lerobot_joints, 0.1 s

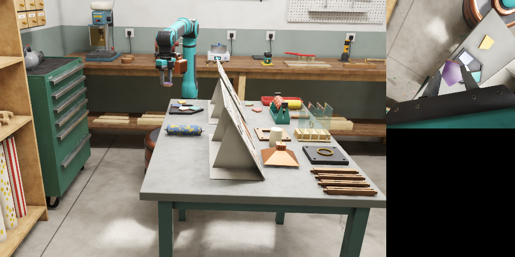R joints 56 -1 96 0 84 -64, 393 -485 162, 0 0 -100, -14 99 0, 46. Base. Camera 1846 -1660 600, -68 64 -36, 68 73 2
{"j1.pos": 55.6, "j2.pos": -1.0, "j3.pos": 96.5, "j4.pos": 0.1, "j5.pos": 84.3, "j6.pos": -63.8, "grip.pos": 42, "forward.pos": 0.0, "left.pos": 0.0, "turn_left.pos": 0.0}

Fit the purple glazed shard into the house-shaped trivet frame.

{"j1.pos": 51.6, "j2.pos": 0.4, "j3.pos": 98.8, "j4.pos": 0.1, "j5.pos": 80.7, "j6.pos": -82.4, "grip.pos": 31, "forward.pos": 0.0, "left.pos": 0.0, "turn_left.pos": 0.0}
